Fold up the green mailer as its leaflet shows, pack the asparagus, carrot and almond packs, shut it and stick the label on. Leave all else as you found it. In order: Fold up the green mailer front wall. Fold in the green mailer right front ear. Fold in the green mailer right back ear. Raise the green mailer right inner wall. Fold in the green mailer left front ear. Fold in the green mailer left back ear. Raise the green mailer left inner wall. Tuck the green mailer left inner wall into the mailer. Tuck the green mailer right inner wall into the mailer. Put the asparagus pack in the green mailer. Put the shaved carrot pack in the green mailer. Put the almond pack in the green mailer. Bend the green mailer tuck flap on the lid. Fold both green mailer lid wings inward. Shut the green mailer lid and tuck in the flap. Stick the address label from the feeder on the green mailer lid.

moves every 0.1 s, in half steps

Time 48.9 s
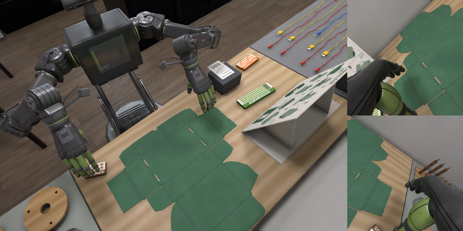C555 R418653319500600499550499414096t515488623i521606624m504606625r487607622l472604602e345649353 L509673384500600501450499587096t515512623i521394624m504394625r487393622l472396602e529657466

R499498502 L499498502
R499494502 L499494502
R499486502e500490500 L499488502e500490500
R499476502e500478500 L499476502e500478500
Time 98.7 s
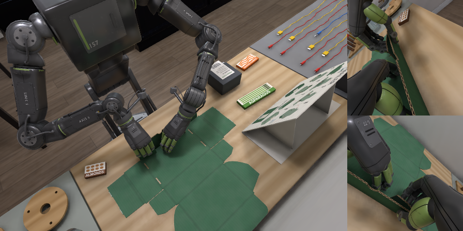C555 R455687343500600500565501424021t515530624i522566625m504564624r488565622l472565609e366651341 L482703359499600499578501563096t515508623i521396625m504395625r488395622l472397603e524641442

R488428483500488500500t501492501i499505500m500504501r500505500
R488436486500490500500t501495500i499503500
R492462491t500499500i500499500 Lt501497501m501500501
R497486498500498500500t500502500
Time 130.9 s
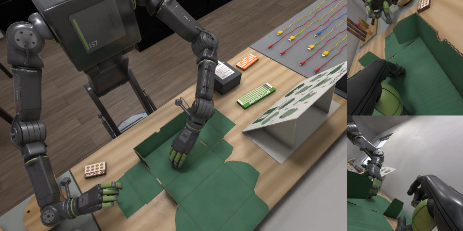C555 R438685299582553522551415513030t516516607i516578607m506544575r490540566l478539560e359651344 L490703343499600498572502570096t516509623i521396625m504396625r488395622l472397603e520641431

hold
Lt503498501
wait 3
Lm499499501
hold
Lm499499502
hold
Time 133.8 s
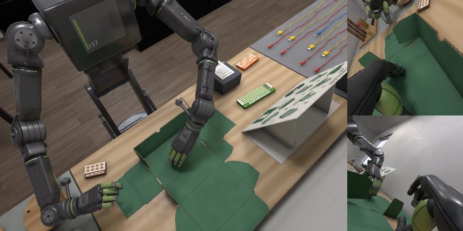C555 R438685299582554522552416514030t516516607i516578607m506544575r490540566l478539560e359651344 L490703343499600498572502570096t516509622i521396625m504396625r488395622l472397603e520641431

R494500498495498516500
R491502496492498527500
R488504496491498531500
R486502495490498533500
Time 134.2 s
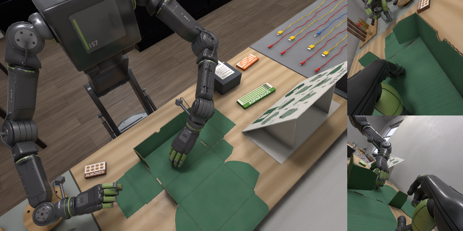C555 R435686298569570519568429519030t516516607i516578607m506544575r490540566l478539560e353648342 L490703343499600498572502570096t516509622i521396625m504396626r488395622l472397603e520641431

R486504495490496533500
R491508496490494533500
R494516501490494533500
R498522503487492533500e496474479 Lm499500501
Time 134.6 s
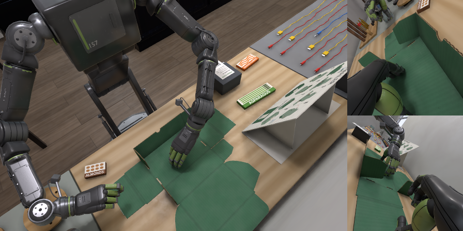C555 R432690297548586516582450527030t516516607i516578607m506544575r490540566l478539560e349642338 L490703343499600498572502570096t516509622i521396625m504396626r488395622l472397603e520641431

R498528506487488530500
R498528506487488530500 Lm499500500
R501528508487490530500
R501528506487490530500
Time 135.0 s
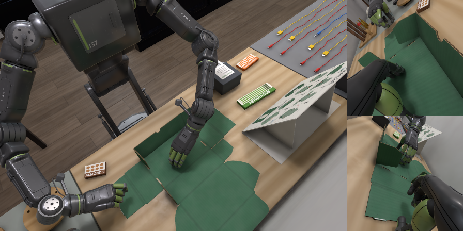C555 R431697298525596510589473538030t516516607i516578607m506544575r490540566l478539560e351639334 L490703343500600498572502570096t516509622i521396625m504396625r488395622l472397603e520641431

R500528507488490529500
R500524507490492523500
R501518506492494517500
R502518504496496512500
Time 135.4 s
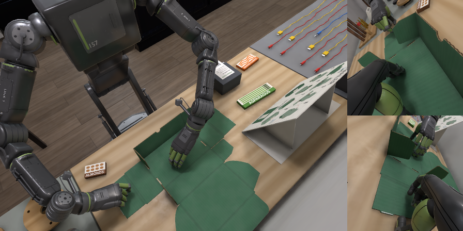C555 R431703299509600504589490544030t516516607i516578607m506544575r490540566l478539560e354637332 L490703343500600498572502570096t516509622i521396625m504395625r488395622l472397603e520641431

R502520504497498508500
R507514508 Lm500500502
R513504512
R512502511
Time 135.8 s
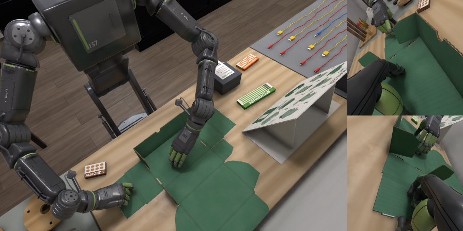C555 R432705300506600503589493545031t516515607i516578607m506544575r490540566l478539560e356638332 L490703343499600498572502570096t516509622i521396625m504396625r488395622l472397603e520641431

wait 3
Rt501501500
Lm499499501
Rt501502499
R504502505504500495500
R504498505509500484500t500502499
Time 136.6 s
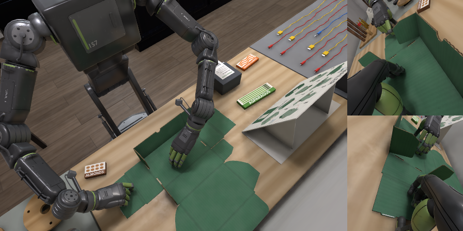C555 R432705300507600503589492545031t516515607i516578607m506544575r490540566l478539560e356638332 L490703343499600498572502570096t516509622i521396625m504396625r488395622l472397603e520641431

R502494507515500474500
R502492507517500468500
R502490504518500466500
R502486504518500466500t501502499
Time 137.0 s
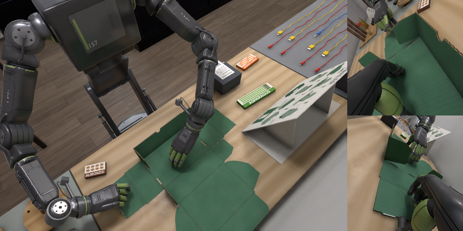C555 R432703300528595514585469543031t516515607i516578607m506544575r490540566l478539560e356642335 L490703343499600498572502570096t516509622i521396625m504396625r488395622l472397603e520641431

R502484504518500466500
R502482504518500463500
R502482504514500468500
R505490506508500483500 Lm499499500
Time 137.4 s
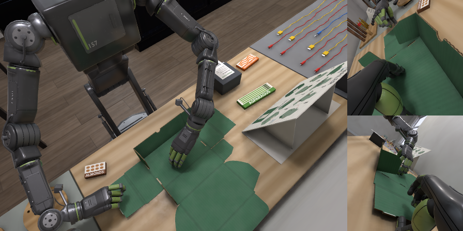C555 R431699300549583525575445538030t516516607i516578607m506544575r490540566l478539560e360645336 L490703343499600498572502570096t516509622i521396625m504396625r488395622l472397603e520641431

R508496506t501502499
R508498506502500497500
hold
Lm499499501
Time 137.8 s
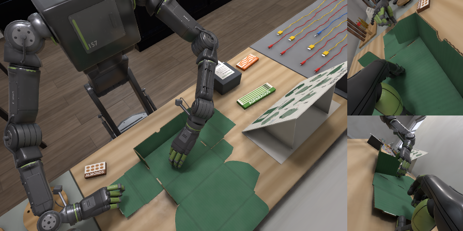C555 R431699300551582526573443537030t516516607i516578607m506544575r490540566l478539560e361645336 L490703343500600498572502570096t516509622i521396625m504396625r488395622l472397603e520641431

Rt500502500
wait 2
R510488507504500491500
R508476509506500485500e501500498 Lm499499502
R512470511506500485500e496500499
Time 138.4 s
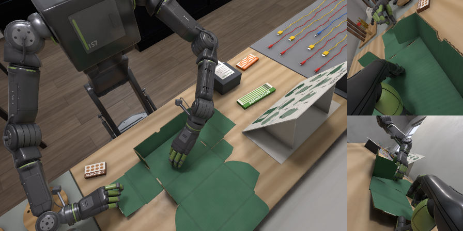C555 R432696300556578528570438535030t516516607i516578607m506544575r490540566l478539560e361644336 L490703343500600498572502570096t516509622i521396625m504396625r488395622l472397603e520641431

R514472511506500489500
R513482510
hold
hold
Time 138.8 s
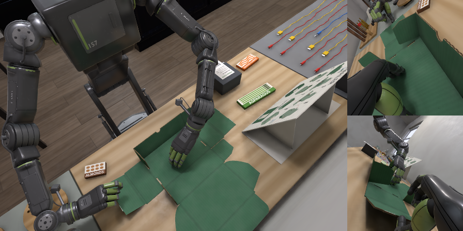C555 R432693301558576529568435534030t516516607i516578607m506544575r490540566l478539560e359644336 L490703343499600497572502570096t516509622i521396625m504396626r488395622l472397603e520641431

hold
Rt500501499
hold
Lm499499500
R510496507504500495500
R513486510504504491500t499500500
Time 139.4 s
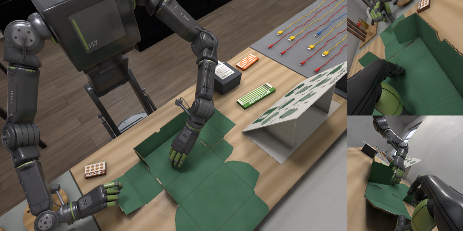C555 R432692301558576530568434534029t516517606i516578607m506544575r490540566l478539560e360644336 L490703343499600498572502570096t516509622i521396625m504396625r488395622l472397603e520641431

R516476512505506486500
R515474514508508483500
R514480511506508485500t499500500
R510488507504506491500 Lm500499501
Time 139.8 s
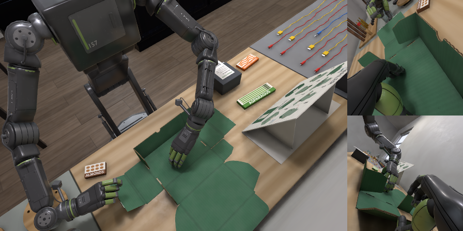C555 R435687302567569529563427527029t516517607i516578607m506544575r490540566l478539560e357646339 L490703343500600498572502570096t516509622i521396625m504395625r488395622l472397603e520641431

Rt500499500
hold
hold
hold
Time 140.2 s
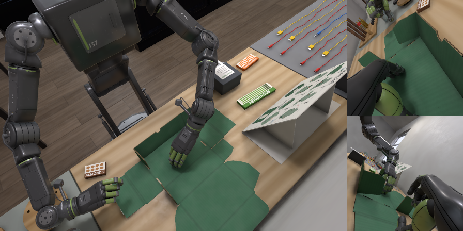C555 R435687303568567529562426526030t515516607i516578607m506544575r490540566l478539560e357647340 L490703343500600498572502570096t516509623i521396625m504395625r488395622l472397603e520641431

hold
hold
Lm499500502
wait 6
Lt502498501m499499501
hold
Lm499499500
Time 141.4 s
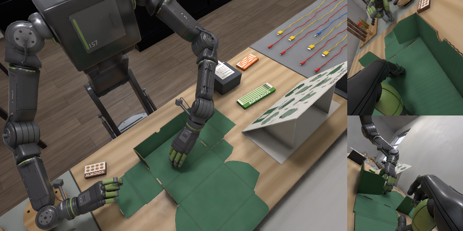C555 R435687303568567529562426526030t515516607i516578607m506544575r490540566l478539560e357647340 L490703343499600498572502570096t516509623i521396625m504396626r488395622l472397603e520641431

hold
hold
hold
Lm499499501
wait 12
R493504492496500509500
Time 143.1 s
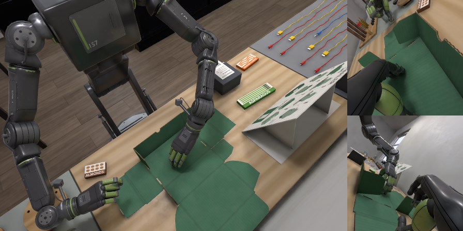C555 R435687303568567529562426526030t515516607i516578607m506544575r490540566l478539560e357647340 L490703343500600498572502570096t516509623i521396625m504396625r488395622l472397603e520641431

R488510483491500518500
R487512480488500526500
R488516483487498530500
R493520490487498530500
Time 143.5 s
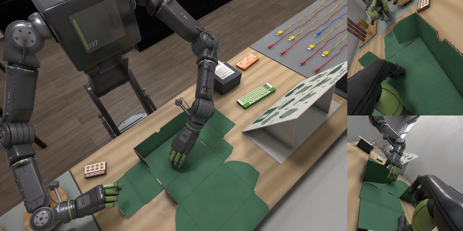C555 R432691298555580524574441532030t515516607i516578607m506544575r490540566l478539560e355643337 L490703343500600498572502570096t516509623i521396625m504396625r488395622l472397603e520641431

R500524500486498532500
R502524504484496531500
R502524501485496529500e495482486
R502522501487496528500
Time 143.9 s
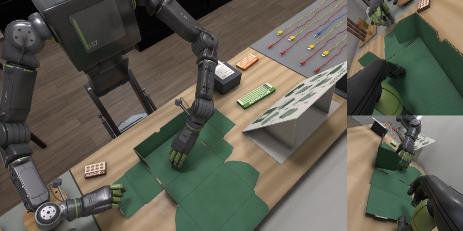C555 R431697298534593515584463539030t515516607i516578607m506544575r490540566l478539560e354640334 L490703343500600498572502570096t516509623i521396625m504396625r488395622l472397603e520641431

R502520501488496526500
R503518502490498520500
R504518505495500514500
R504518505497500508500
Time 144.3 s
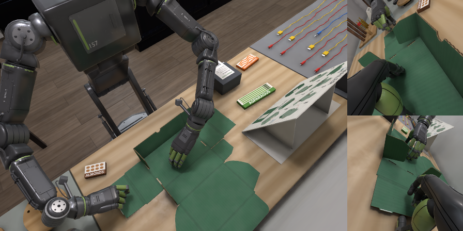C555 R431702298518598509588480542030t515516607i516578607m506544575r490540566l478539560e355638333 L490703343499600498572502570096t516509623i521396625m504396625r488395622l472397603e520641431

R506518505496500505500
R510512510498500503500
R513504512
R508502509
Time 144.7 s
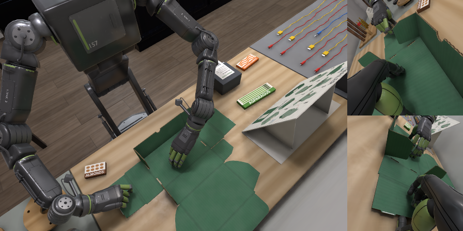C555 R433704299516598507589483542030t515516607i516578607m506544575r490540566l478539560e356639333 L490703343500600498572502570096t516509623i521396625m504396625r488395622l472397603e520641431

R504500505501500498500t501500500
R502496504508500486500 Lt503498500
R500492503515500474500
R499488502517500468500
